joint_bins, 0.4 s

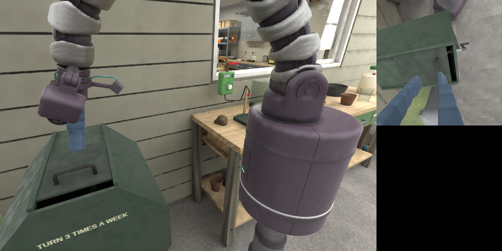R joints -7 12 -16 21 26 15 -23, 601 212 293, 24 1 -97, -58 80 -14, 52. Torso joints 427. Camera 217 581 545, 19 -89 -41, -98 -20 -1

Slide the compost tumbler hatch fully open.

130 140 124 125 123 119 134 115 128
